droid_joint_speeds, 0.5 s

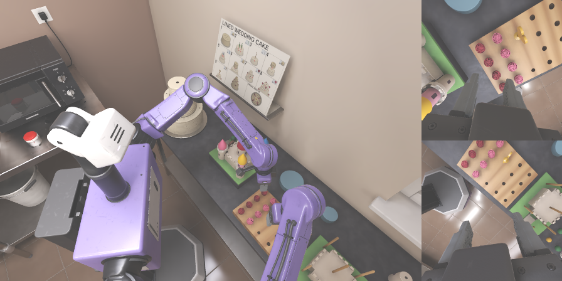R joints 95 32 109 89 -35 -132 25, 521 -97 351, 2 14 -99, 99 -12 1, 67. L joints 121 27 55 97 -49 -76 72, 536 103 212, 15 -1 -99, -15 -99 -1, 41. Torso joints 763. Base. Camera 289 -313 1073, 5 61 -79, 99 -11 -2

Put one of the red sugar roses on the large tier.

[0.00, 0.00, 0.00, 0.01, 0.00, 0.00, 0.00, 0.29, -0.38, -0.12, -0.17, -0.13, -0.42, 0.40, 0.07, 0.56, 0.002, 0.000, 0.000, 0.000]
